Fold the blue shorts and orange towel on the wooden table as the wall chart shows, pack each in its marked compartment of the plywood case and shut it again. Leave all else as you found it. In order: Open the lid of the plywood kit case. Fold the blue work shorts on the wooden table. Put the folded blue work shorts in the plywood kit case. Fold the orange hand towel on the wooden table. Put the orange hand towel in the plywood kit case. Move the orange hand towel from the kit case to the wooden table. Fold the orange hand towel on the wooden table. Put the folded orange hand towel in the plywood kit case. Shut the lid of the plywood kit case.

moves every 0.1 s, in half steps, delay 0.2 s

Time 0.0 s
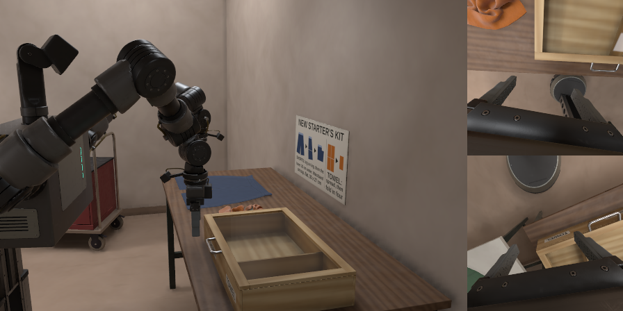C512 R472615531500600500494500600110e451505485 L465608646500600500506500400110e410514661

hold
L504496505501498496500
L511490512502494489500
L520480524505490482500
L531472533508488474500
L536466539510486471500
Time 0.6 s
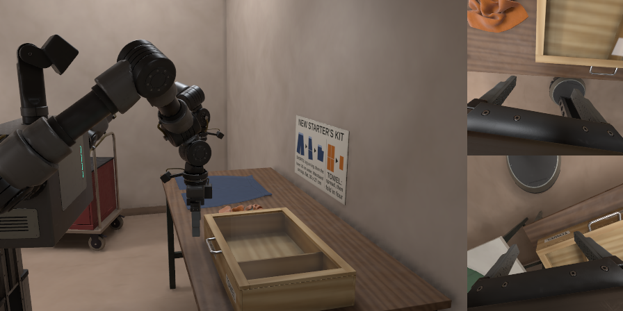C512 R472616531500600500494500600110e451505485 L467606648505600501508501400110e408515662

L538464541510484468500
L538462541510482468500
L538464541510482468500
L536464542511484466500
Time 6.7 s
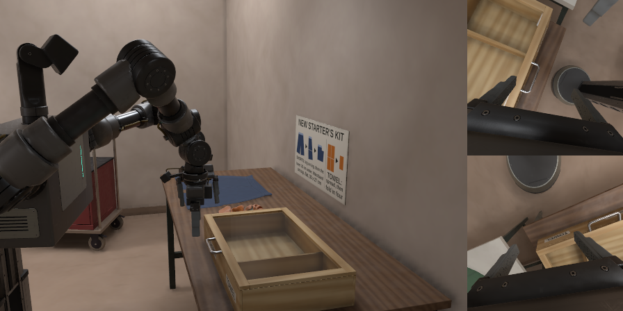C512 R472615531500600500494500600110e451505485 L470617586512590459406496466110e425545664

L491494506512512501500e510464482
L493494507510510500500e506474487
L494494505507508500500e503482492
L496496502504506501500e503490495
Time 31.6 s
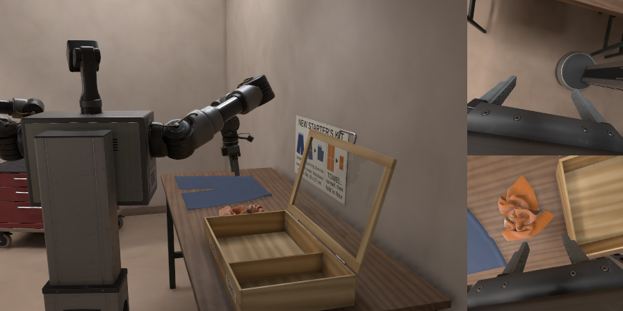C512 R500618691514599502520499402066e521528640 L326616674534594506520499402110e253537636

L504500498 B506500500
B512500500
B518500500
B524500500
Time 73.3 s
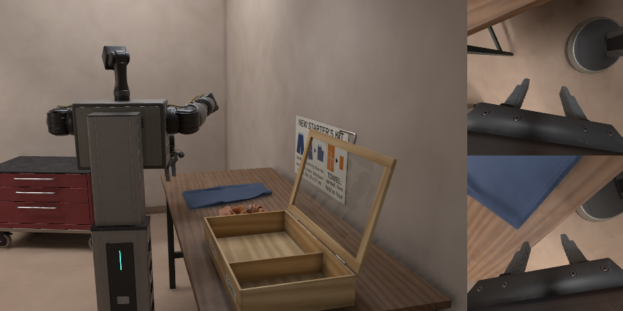C512 R413652792505599509468510406061e463554789 L354652799514599502468507406061e290566778

R386500489491512506500 L420498545498510513500e491470499
R389498491494512505503 L424498543501510513503
R408498492495510504500 L437498534500510510500
R434498493496508502500 L454498524500508507500
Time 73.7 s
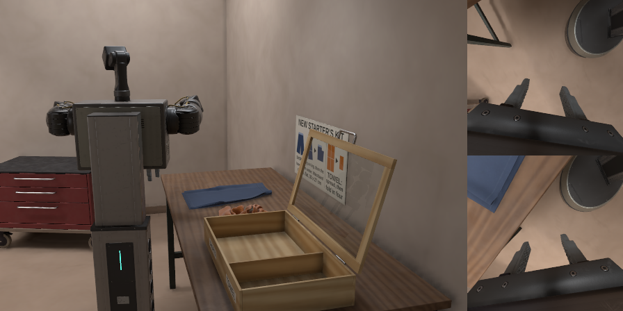C512 R390652790502600503460503408061e443557790 L338652808506600500460502409061e287561777

R465500495498504503500 L475498515
R488500499
L500500500501500503500
hold
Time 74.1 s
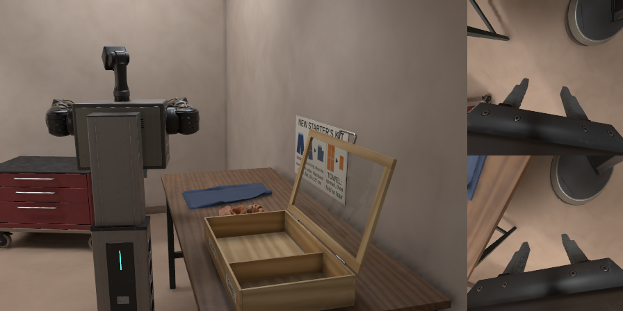C512 R376652789501600500455500411064e431559788 L328652813501600500455500411064e286559777

hold
hold
hold
hold
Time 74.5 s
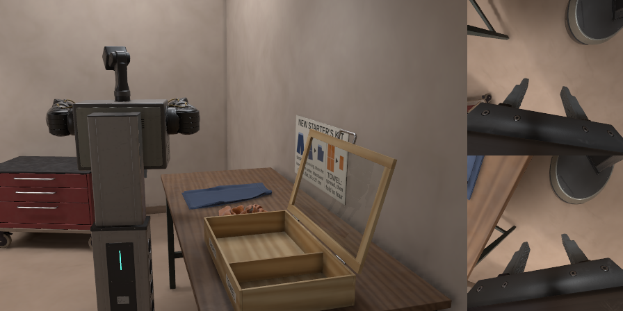C512 R376652789500600500455500411064e432559788 L328652813500600500455500411064e286559777

hold
hold
hold
B500500495
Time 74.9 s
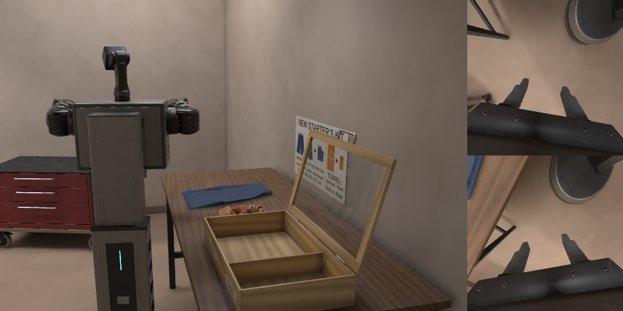C512 R376652789500600500455500411064e432559788 L328652813500600500455500411064e286559777

B500500485
B500500473
R504500501 L506498502 B500500463
B500500453
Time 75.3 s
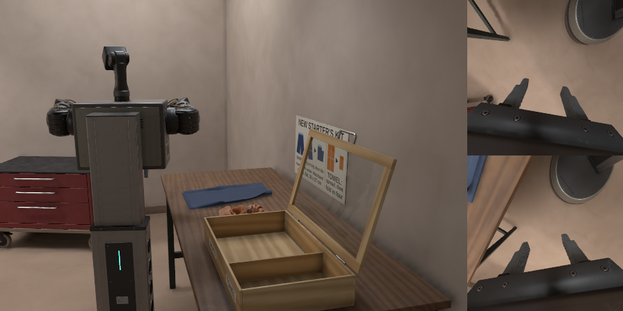C512 R378652789500600500453500412064e434559788 L331652815500600500452500412064e288559778

B500500444
L503500499 B500500436
R503498499 B500500431
B500500425
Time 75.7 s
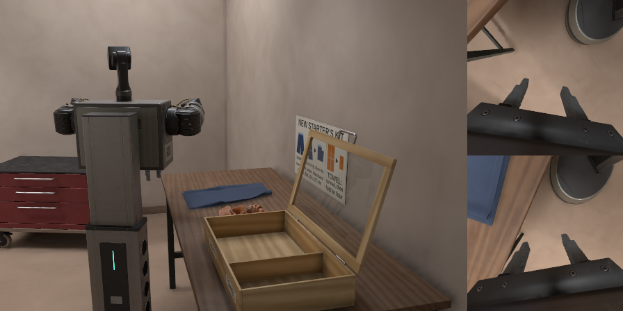C512 R396652789500600500440500420064e448559780 L353652821500600500440500420064e303559791

B500500422
R501500498 B500500421
B500500418
R499500497 B500500419
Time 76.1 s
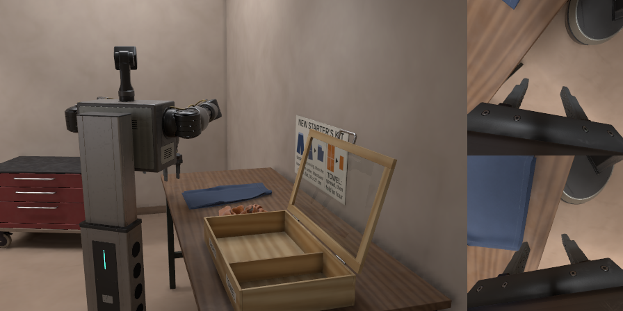C512 R421652784500600500424500435064e470559764 L387652825500600500424500435064e330559806

L501498498 B500500423
B500500425
B500500431
B500500439
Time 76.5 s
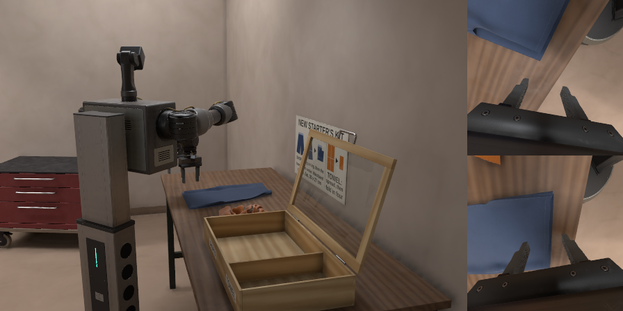C512 R446652772500600500411500455064e489559742 L422652820500600500411500455064e363559815

B500500447
L497500501 B500500456
B500500465
R499500502 L497500501 B500500476
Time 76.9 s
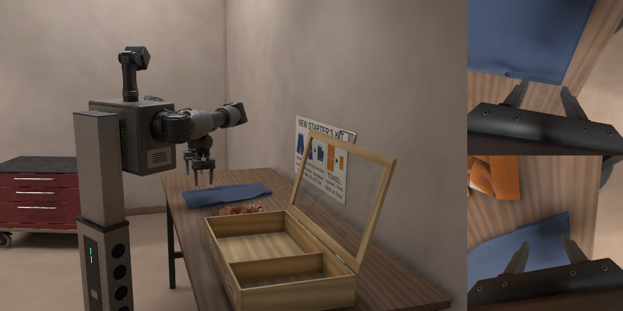C512 R463652760500600500404500471064e500559721 L447652812499600500404500471064e390559817

R498500503 L496500502 B500500486
B503500495
R496500502 L496500502 B514500500
R499500502 B529500501
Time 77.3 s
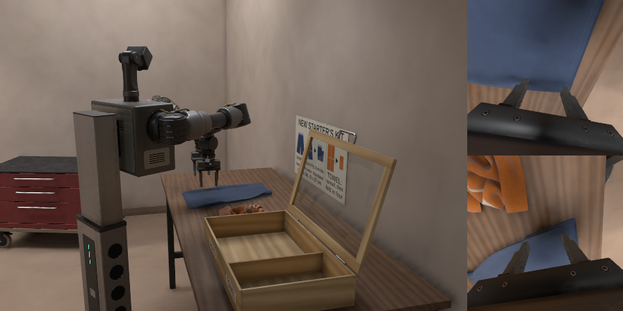C512 R468652755500600500403500477064e503559712 L456652808500600500403500477064e401559817

B542500501
B549500501
B549500500
B542500500
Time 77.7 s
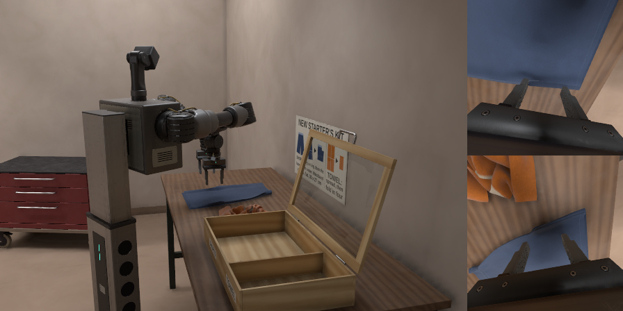C512 R477652764500600500403500477064e511559720 L465651817500600501403500477064e408559824

B529500500
B513500501
hold
hold
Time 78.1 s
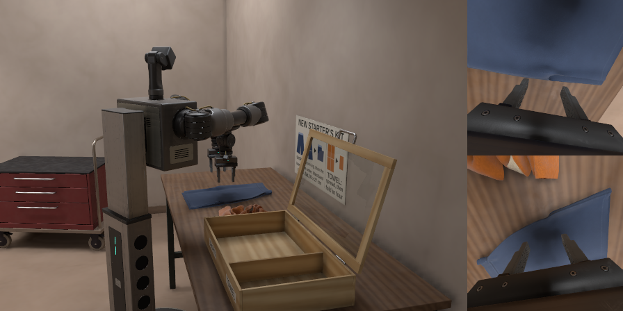C512 R489652776499600500403499477064e524559732 L477652828499600500403499477064e421559836

hold
hold
hold
R501514503 L501514498
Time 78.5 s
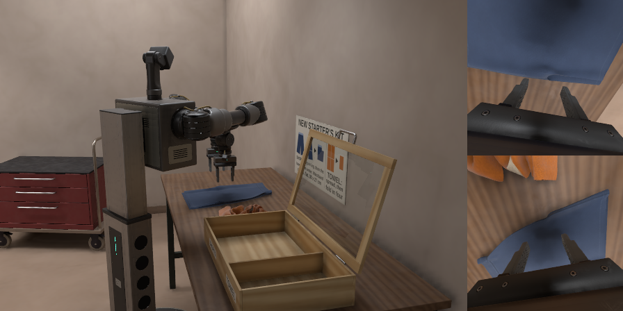C512 R488651775500600500403500477064e524559732 L476651827500600500403500477064e421559836

R499524502 L500524493
R499542502 L502542487
R501556506 L506556487
R503566507 L506568487
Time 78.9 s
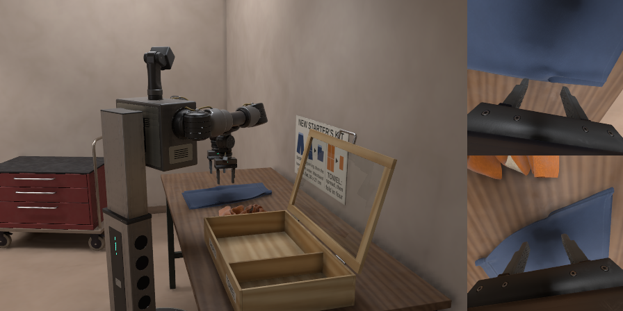C512 R488655776500600500403500477064e523561733 L476655827500600500403500477064e422561836

R504566508 L505568489
R501564506500500500500 L505564489
R501562503 L504562491
R499552502 L501552496
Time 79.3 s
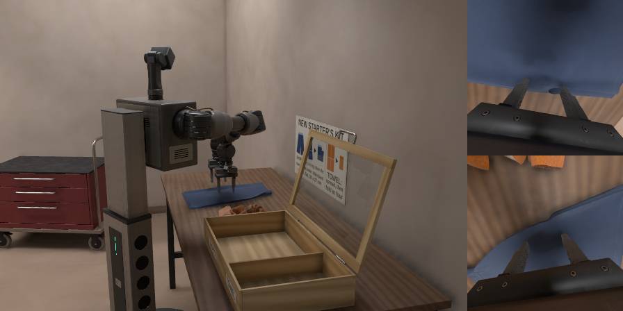C512 R489670777500600500403500477064e521572734 L478670824499600500403499477064e425571833

R502540501e491522503 L499540497
R500528500 L500526500
R500518500 L500520500
R498512499 L500512500
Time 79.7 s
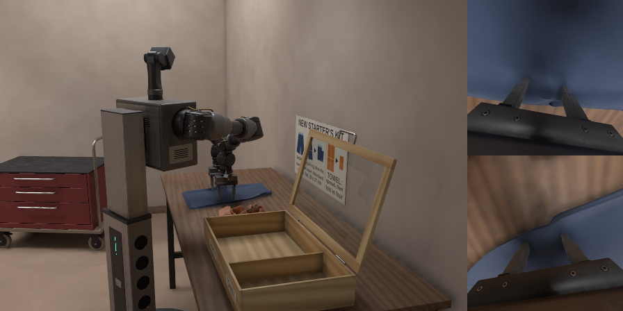C512 R489678778500600500403500477064e519578734 L478678824500600500403500477064e427578831

R500510500 L500510500
hold
hold
R500508500500500500490 L500508500498498499490
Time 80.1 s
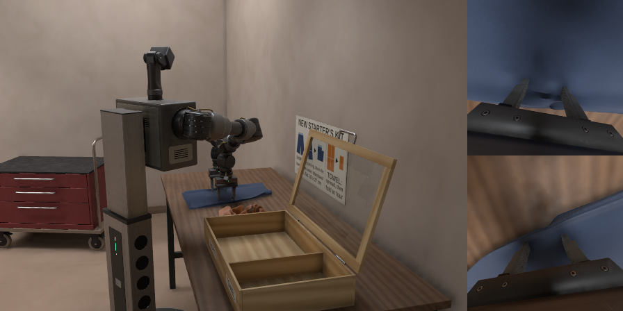C512 R489680777500600500403500477064e518579734 L478680824500600500403500477064e427579831

R498510499499500502490 L500510500498498499490
R498510499499500502490 L500510500499500502490
R500510500500500500492 L500510500499500502492
hold
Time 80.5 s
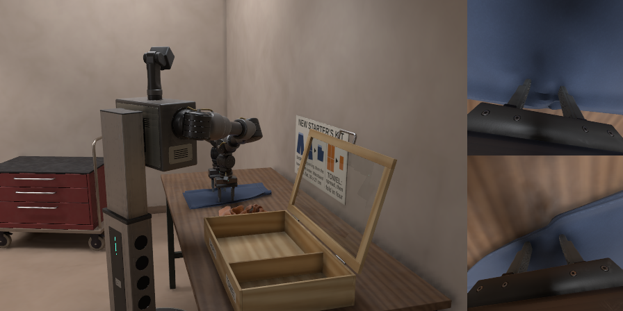C512 R489680777500600500403500477055e518579734 L478680824500600500403500476053e426579831

L499510502500500500500
hold
R501510498497500501490 L499510502500500500490
R503510499497500501490
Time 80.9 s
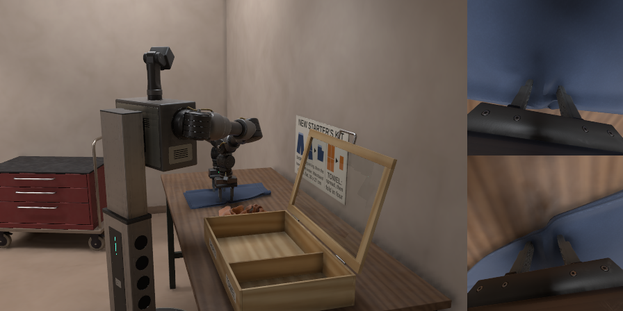C512 R489680778500600501403500477048e518579734 L478680824500600500403500477048e427579831

R503510499500500500493 L499510502499500502493
R501510498500500500500
R501510498500500500490 L500510500500500500490
R501510498497500501490 L500510500500500500490
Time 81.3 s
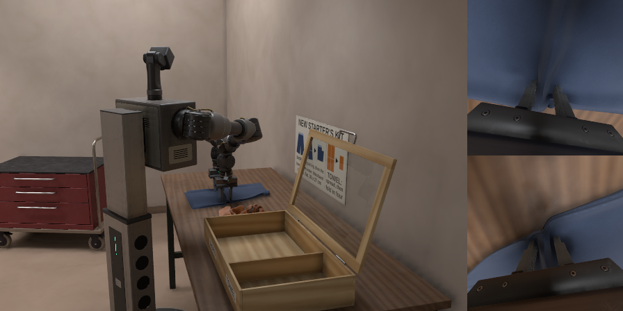C512 R489680778500600500403500477034e518579734 L478680824500600500403500477033e427579831

R500510500497500501490 L497510501500500500491
hold
R503510499500500500493 L497510501499500502491
L497510501499500502491
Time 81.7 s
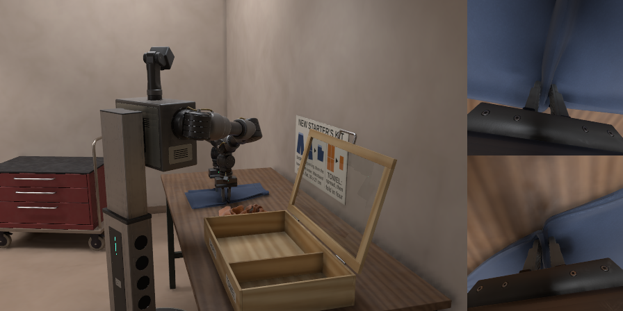C512 R489680777500600500403500477017e518579735 L478680824500600500403500477019e427579831

R503508499500500500493 L496510499499500502493
hold
R500508500
hold
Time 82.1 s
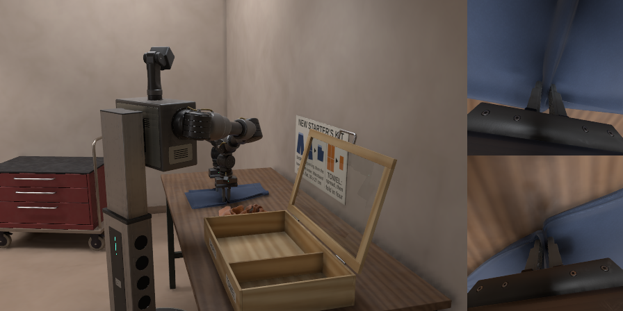C512 R489680777500600500403500477013e518579734 L478680824500600500403500477014e427579831

R500508500500500500494 L497510501499500502493
L496510502499500502493
hold
L496510499
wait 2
R500502500 L494506501
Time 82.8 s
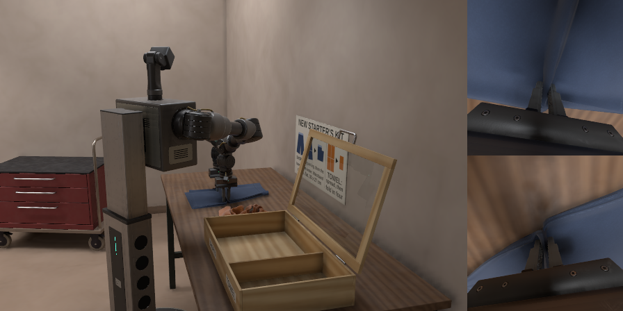C512 R489680777500600500403500477012e518579734 L478679824500600500403500477013e427579831

R500496500 L496500499
R500486500 L497490501
R500476500 L497478501e497478505
R501464498 L497466501e498468506
R501458498 L498458499500500500495e494468508
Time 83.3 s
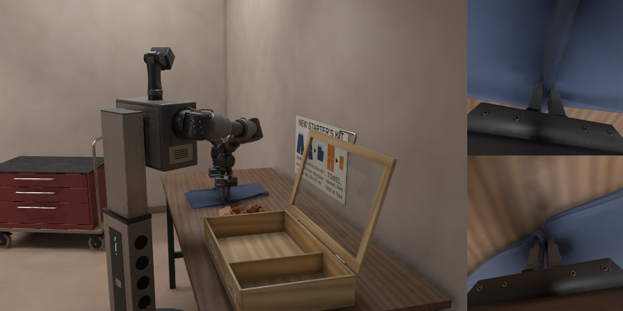C512 R489678778500600500403500477012e519577734 L478678824500600500403500477010e426577832

R501452498 L498452499500500500495
R500448500 L500446500500500500495
R500444500 L500442500
R500442500 L500442500
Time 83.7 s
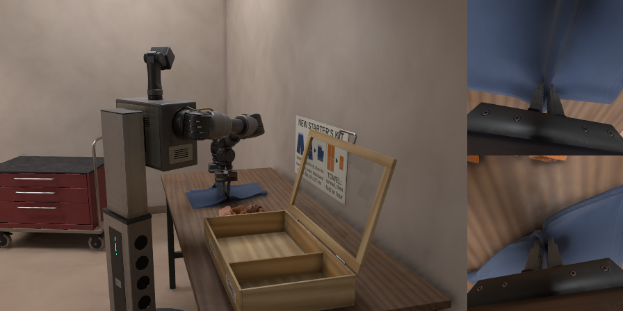C512 R489669777500600501403500477012e521571734 L478669824500600500403500477008e425570834

R501442498e506456502 L500442500
R500444500 L500444500
R500452500 L500452500
R498464499497500501500e499464502 L500464500e499464502
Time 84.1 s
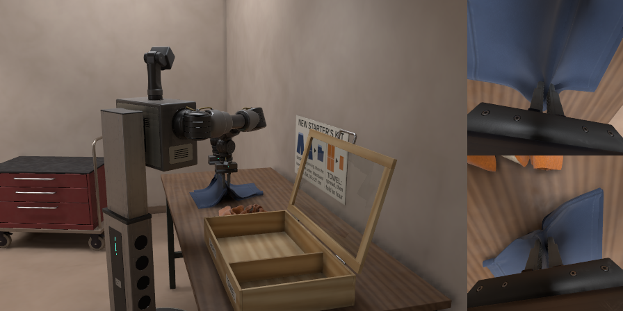C512 R489659778500600500403500477012e522565733 L478659824500600500403500477008e424565835

R500478500e499472502 L500478500
Re499484502
hold
hold
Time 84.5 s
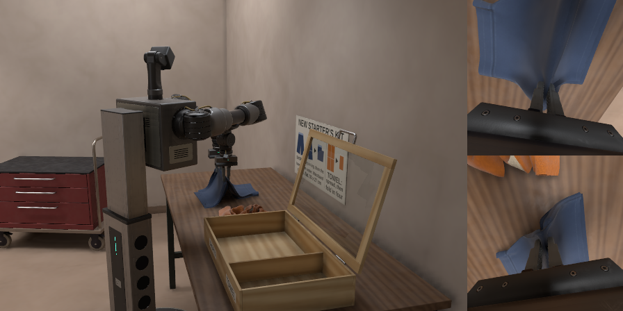C512 R489651778500600500403500477012e522558733 L478651824500600500403500477008e424558835

hold
hold
hold
R498488499 L500488500
R500474500 L500474500
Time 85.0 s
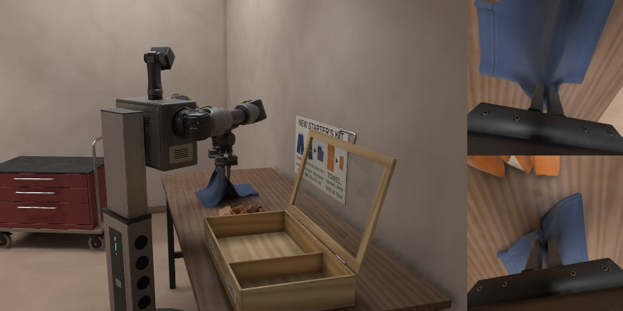C512 R489651778500600499403499477012e522557733 L478652824500600500403500477008e424558835

R500456500e502462494 L500454500e498454499
R499442497e497438493 L498442499e498442496
R499428497e496430492 L498428499e493438495
R499418497e496432488 L498418499e493432493
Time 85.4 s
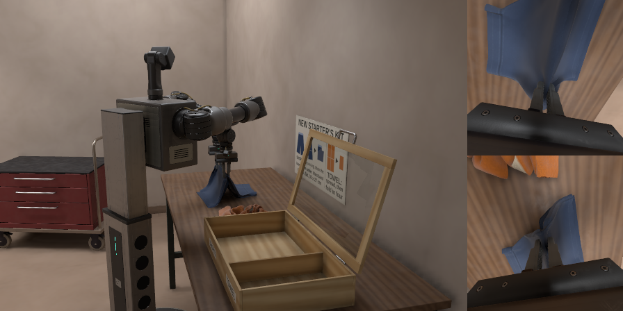C512 R489645778500600499403500477012e522554733 L478646824500600500403500477008e423554835

R500416500e497440486 L500414500e492426487
R500418500500500500500e491430484 L500416500e490430486
R501418498500498500500e486420481 L499416497e489434485
R503416495e489424478 L497416493500498500500e488430482
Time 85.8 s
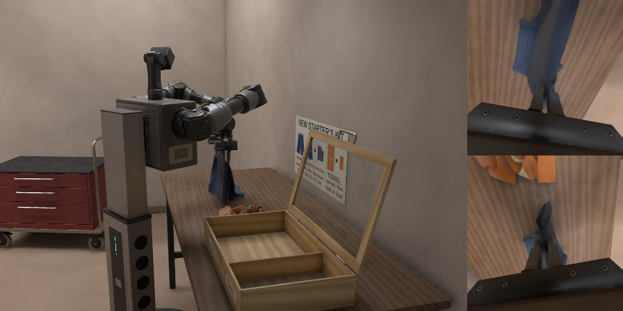C512 R489630778500600500403500477012e522540731 L478630824500600500403500477008e422541833

R507424486499492497500e497438473 L495424482501492498500e485436483
R513432477499488497500 L495430472501488496500
R523440467501482496500 L494440459501482496500e484456489
R529444462502478494500 L493444451501478496500e484448481
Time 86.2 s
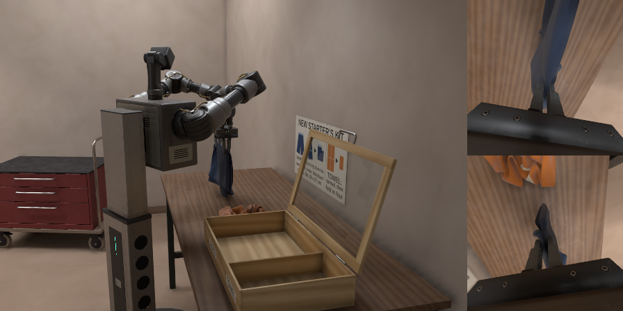C512 R490614776501600500404501473012e520526726 L477614822501600500404501473008e419527830

R530448457502476494500e508438447 L491448443502476494500e488450479
R528450456502474494500e503434443 L490448440502474494500
R528448456502474494500 L489448439502474494500
R526450459502474494500 L489448439503474495500
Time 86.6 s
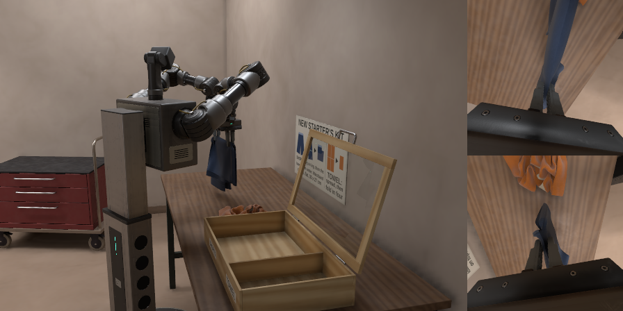C512 R496603769504600502409505459012e522516718 L476603812505600502409505459008e416518827

R529450462503474495500 L492450438503474495500e496448463
R529450462503476495500 L493450439503474495500e496442456
R525454464503478495500 L494454442503476495500e498450460
R520460468503480495500 L493460447502480497500
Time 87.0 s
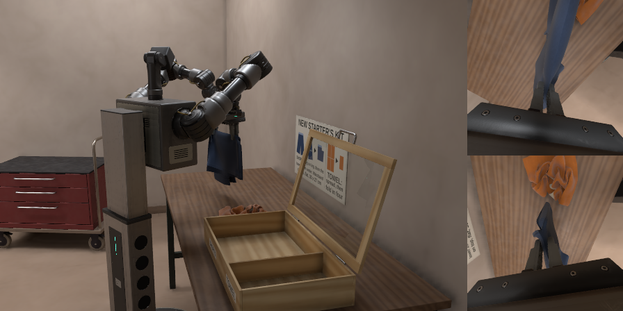C512 R501593761507600505418509443012e524506706 L474593800508600506418510443008e414509822

R515470479502484497500 L495470462502484497500
R511480488502490497500 L497480476501490498500
R506490495499494497500 L498488489501494498500
hold
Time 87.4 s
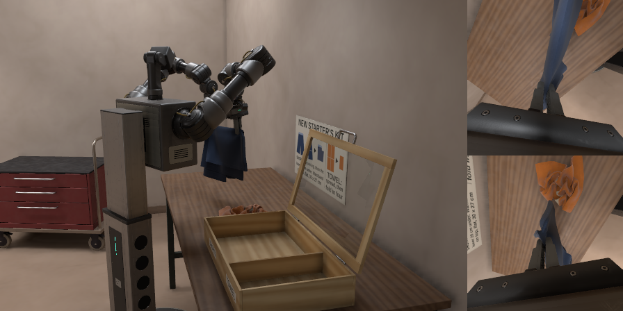C512 R505585755509599509427513433005e526501696 L473586790510599509427514433008e415501815

hold
hold
hold
hold
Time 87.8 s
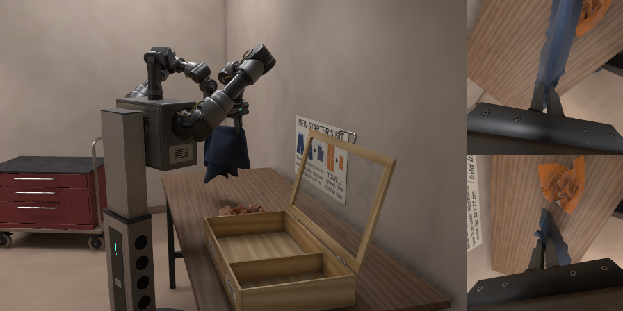C512 R506585754510599509428514432005e526500695 L473585789510599510428514432008e415500814

hold
hold
hold
hold
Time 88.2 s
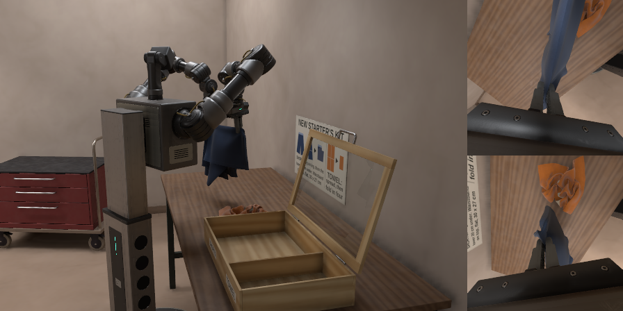C512 R506585754510599509428513432005e526500695 L473585789510599510428514432008e415500814

hold
hold
hold
hold
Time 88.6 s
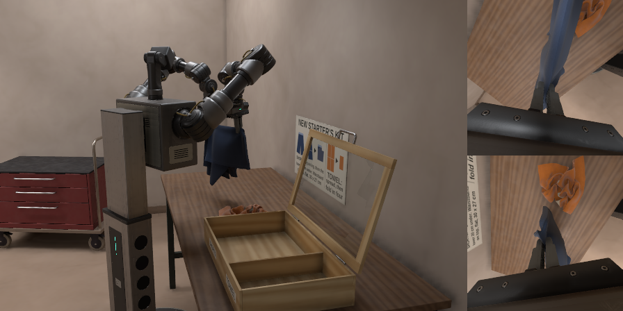C512 R506585754510599509428513432005e526500695 L473585789510599510428514432008e415500814

hold
hold
hold
hold
